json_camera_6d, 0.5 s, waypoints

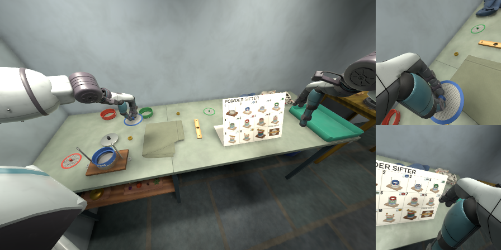R 474 -55 526, 0 71 70, 42 -64 65, 119, tips 21 -14 152, 30 130 154, 6 130 155. L -302 -48 673, 0 70 71, -31 68 -67, 4, tips 22 -44 153, 30 -71 155, 6 -66 153. Base. Head 25 45. Camera 670, 0 -71 -70
{"right": {"position": [0.474, -0.055, 0.526], "rotation": [-0.910, -0.293, 0.295, 0.415, -0.639, 0.648], "gripper": 0.119, "thumb": [0.021, -0.014, 0.152], "index": [0.030, 0.130, 0.154], "middle": [0.006, 0.130, 0.155]}, "left": {"position": [-0.302, -0.048, 0.673], "rotation": [0.951, 0.216, -0.220, -0.308, 0.678, -0.667], "gripper": 0.004, "thumb": [0.022, -0.044, 0.153], "index": [0.030, -0.071, 0.155], "middle": [0.006, -0.066, 0.153]}, "base": [0.000, 0.000, 0.000], "head": [0.429, 0.778]}

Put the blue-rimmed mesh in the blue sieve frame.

{"right": {"position": [0.474, -0.055, 0.526], "rotation": [-0.910, -0.291, 0.296, 0.416, -0.639, 0.648], "gripper": 0.119, "thumb": [0.021, -0.014, 0.152], "index": [0.030, 0.130, 0.154], "middle": [0.006, 0.130, 0.155]}, "left": {"position": [-0.431, 0.026, 0.575], "rotation": [0.994, 0.072, -0.078, -0.106, 0.700, -0.707], "gripper": 0.000, "thumb": [0.023, -0.052, 0.151], "index": [0.029, -0.063, 0.153], "middle": [0.006, -0.066, 0.153]}, "base": [0.000, 0.000, 0.000], "head": [0.429, 0.778]}
